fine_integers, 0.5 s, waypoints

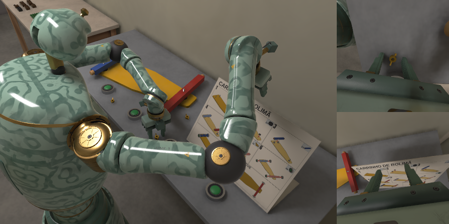R 594 -325 1142, 56 5 -83, 9 -100 0, 60. L 396 -55 813, 0 0 -100, 99 -16 0, 46. Base. Camera -37 -696 1648, 45 59 -67, 79 -61 1
59431,-32479,114171,-29738,-1360,-9078,5993,39585,-5469,81312,23910,20375,8,4634,0,0,0

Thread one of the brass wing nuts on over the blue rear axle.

59442,-32432,114151,-29759,-1407,-9019,5993,39568,-5454,81347,23906,20367,11,44,4,-21,10
